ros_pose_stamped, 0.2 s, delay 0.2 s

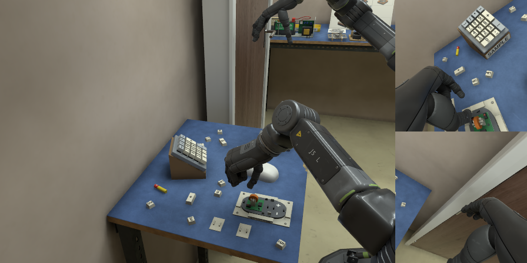R 507 -203 306, 1 0 -100, 100 -10 1, 96, tips 15 -12 123, 21 106 124, 4 106 125, -13 107 122, -28 104 102. L 486 275 72, 1 -5 -100, -99 -14 0, 13, tips 15 -28 124, 15 -66 125, 7 -44 64, -10 -43 56, -22 -41 52. Base. Camera 355 844 560, 34 -80 -50, -93 -36 -5
right_pose: {position: {x: 0.5066, y: -0.2033, z: 0.3059}, orientation: {x: 0.741, y: 0.671, z: 0.001, w: 0.003}}
right_gripper: {position: 0.0960}
right_thumb: {thumb_x: 0.0150, thumb_y: -0.0120, thumb_z: 0.1231}
right_index: {index_x: 0.0211, index_y: 0.1056, index_z: 0.1242}
right_middle: {middle_x: 0.0040, middle_y: 0.1063, middle_z: 0.1253}
right_ring: {ring_x: -0.0125, ring_y: 0.1067, ring_z: 0.1216}
right_little: {little_x: -0.0281, little_y: 0.1044, little_z: 0.1022}
left_pose: {position: {x: 0.4859, y: 0.2753, z: 0.0724}, orientation: {x: 0.756, y: -0.654, z: 0.017, w: 0.015}}
left_gripper: {position: 0.0126}
left_thumb: {thumb_x: 0.0146, thumb_y: -0.0278, thumb_z: 0.1240}
left_index: {index_x: 0.0153, index_y: -0.0663, index_z: 0.1253}
left_middle: {middle_x: 0.0067, middle_y: -0.0444, middle_z: 0.0635}
left_ring: {ring_x: -0.0105, ring_y: -0.0431, ring_z: 0.0562}
left_little: {little_x: -0.0220, little_y: -0.0412, little_z: 0.0516}
base: {forward: 0.0000, left: 0.0000, turn_left: 0.000}

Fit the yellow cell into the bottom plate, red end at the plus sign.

right_pose: {position: {x: 0.5078, y: -0.2034, z: 0.3052}, orientation: {x: 0.741, y: 0.671, z: 0.001, w: 0.002}}
left_pose: {position: {x: 0.5776, y: 0.2831, z: 0.0743}, orientation: {x: 0.888, y: -0.446, z: 0.098, w: 0.050}}
left_gripper: {position: 0.0135}
left_thumb: {thumb_x: 0.0155, thumb_y: -0.0266, thumb_z: 0.1240}
left_index: {index_x: 0.0153, index_y: -0.0671, index_z: 0.1253}
left_middle: {middle_x: 0.0067, middle_y: -0.0437, middle_z: 0.0731}
left_ring: {ring_x: -0.0094, ring_y: -0.0396, ring_z: 0.0642}
left_little: {little_x: -0.0208, little_y: -0.0396, little_z: 0.0580}
